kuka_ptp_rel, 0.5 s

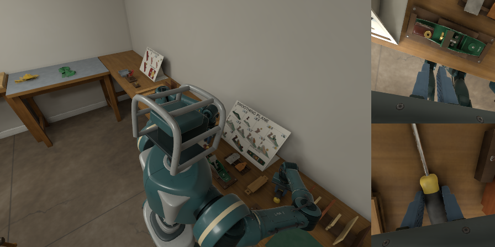R joints 78 24 -101 60 -99 73 -157, 576 -200 869, 4 -10 -99, 29 -95 11, 30. L joints 104 57 -96 128 -81 90 78, 349 201 1080, 0 0 -100, 12 -99 0, 14. Torso joints 468. Base. Camera -167 -328 1826, 43 63 -65, 83 -56 0

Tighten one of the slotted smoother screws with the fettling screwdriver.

R: PTP_REL {A1 5.64, A2 2.99, A3 1.58, A4 6.24, A5 1.83, A6 5.85, A7 1.68}
R: GRIP(0.0)
L: PTP_REL {A1 0.81, A2 -8.88, A3 4.26, A4 -1.53, A5 2.71, A6 -3.42, A7 10.64}
L: GRIP(49.9)
